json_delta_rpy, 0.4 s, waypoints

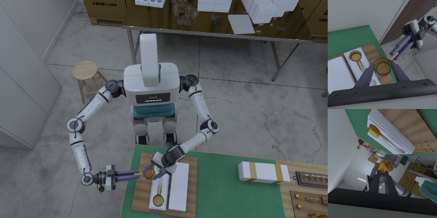R 551 -122 221, -5 98 -17, -92 -11 -39, 16. L 556 -50 224, 14 -55 -82, -52 -75 41, 60. Base. Camera 816 -1 1359, -51 5 -86, 9 100 0

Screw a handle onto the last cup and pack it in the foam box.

{"right": {"position": {"x": 0.7, "y": 0.0, "z": -1.1}, "rotation": {"roll": -9.8, "pitch": 50.3, "yaw": -14.1}, "grip": 0.08}, "left": {"position": {"x": -0.4, "y": 0.3, "z": 1.0}, "rotation": {"roll": -0.2, "pitch": 0.0, "yaw": -0.4}, "grip": 0.37}}
